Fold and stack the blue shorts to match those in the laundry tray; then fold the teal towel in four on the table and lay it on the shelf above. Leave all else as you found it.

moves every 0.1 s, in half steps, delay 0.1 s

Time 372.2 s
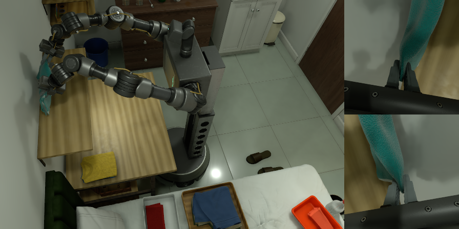C555 R348771507443577470425437480010e436734562 L361771455435576501575563520010e467732446

R506526501497500508500 L506526501
R521520506497500506500 L521520506499500506500
R529514507497500506500 L529516509499500506500
R533514510499500506500 L533512510499500506492
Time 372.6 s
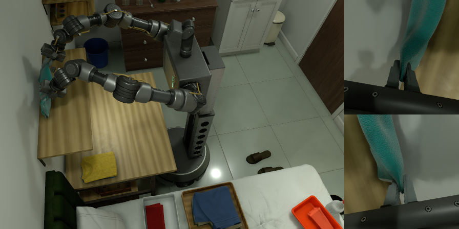C555 R349776507440574469428434481010e434735570 L362776455433574500573566519010e468733439

R531516508499500506500 L531516510499500506500
R531518508499500506500 L529520507499500506500
R529522507 L527522507499502506500
R527522509497498506500 L527522507499502506500
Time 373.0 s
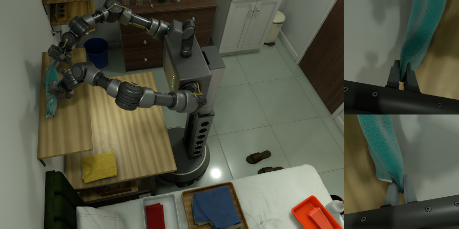C555 R356780509437571469430431482010e432735582 L369780457430571499570569519009e473733428

R527522509 L527522509499500506500
R527522509499500506500 L527522507
R527524507499500506500 L527522507499500506500
R527526507499500506500 L527524507499500506500e509500481
